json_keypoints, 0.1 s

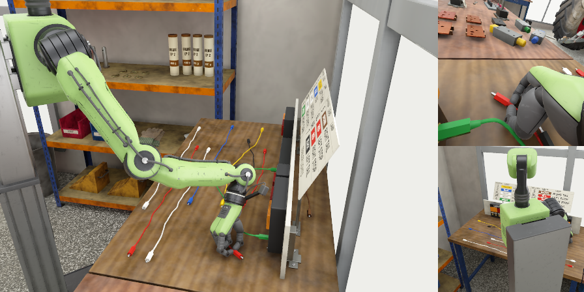R 348 -539 -5, 5 -32 -94, -99 -17 0, 0, tips 18 38 105, 19 56 106, 6 44 65, -10 41 58. Base. Camera -91 -1157 697, 48 76 -44, 84 -54 0
{"arm": {"points": [341.9, -500.6, 108.2, 358.2, -537.6, -5.2, 338.5, -541.1, -5.2], "thumb": [18.1, 38.0, 104.8], "index": [18.9, 55.7, 106.0], "middle": [6.3, 43.7, 65.4], "ring": [-9.8, 41.2, 57.8]}, "base": [0.0, 0.0, 0.000]}

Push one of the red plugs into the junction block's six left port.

{"arm": {"points": [341.7, -501.0, 107.9, 358.1, -537.9, -5.6, 338.4, -541.3, -5.6], "thumb": [18.3, 41.3, 104.3], "index": [18.9, 52.7, 105.0], "middle": [6.3, 44.7, 63.4], "ring": [-9.8, 42.2, 55.8]}}
